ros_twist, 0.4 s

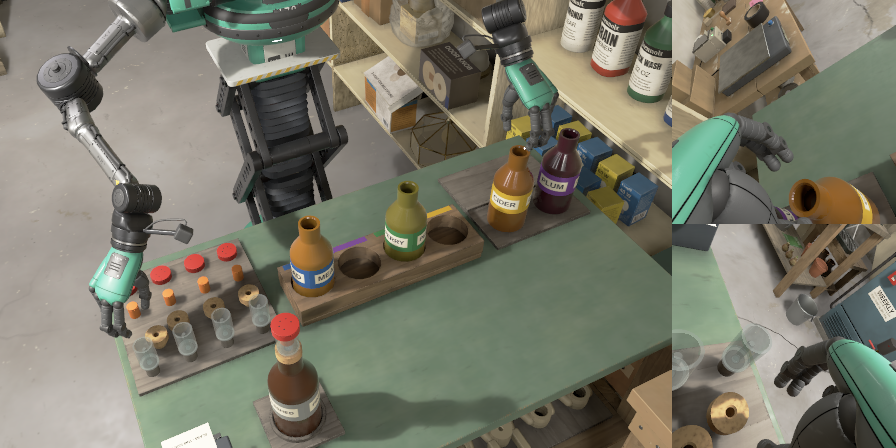R 550 -493 84, -1 -1 -100, 66 -75 0, 48, tips 15 15 124, 24 79 125, 6 78 125, -10 40 66, -22 39 60. L 579 281 243, 0 -1 -100, -99 -15 0, 52, tips 15 -13 125, 24 -80 126, 6 -80 126, -10 -40 66, -21 -39 59. Base. Camera 1367 -437 1043, -65 27 -71, 41 91 -3

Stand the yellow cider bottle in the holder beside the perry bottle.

right_twist: {linear: {x: 0.000, y: 0.000, z: 0.000}, angular: {x: 0.00, y: 0.00, z: 0.00}}
right_gripper: {position: 0.049}
right_thumb: {thumb_x: 0.000, thumb_y: 0.000, thumb_z: 0.000}
right_index: {index_x: 0.000, index_y: 0.000, index_z: 0.000}
right_middle: {middle_x: 0.000, middle_y: 0.000, middle_z: 0.000}
right_ring: {ring_x: 0.000, ring_y: 0.000, ring_z: 0.000}
right_little: {little_x: 0.000, little_y: 0.000, little_z: 0.000}
left_twist: {linear: {x: 0.003, y: 0.006, z: -0.016}, angular: {x: 0.00, y: 0.00, z: 0.00}}
left_gripper: {position: 0.052}
left_thumb: {thumb_x: 0.000, thumb_y: 0.000, thumb_z: 0.000}
left_index: {index_x: 0.000, index_y: 0.000, index_z: 0.000}
left_middle: {middle_x: 0.000, middle_y: 0.000, middle_z: 0.000}
left_ring: {ring_x: 0.000, ring_y: 0.000, ring_z: 0.000}
left_little: {little_x: 0.000, little_y: 0.000, little_z: 0.000}
cmd_vel: {linear: {x: 0.000, y: 0.000}, angular: {z: 0.000}}
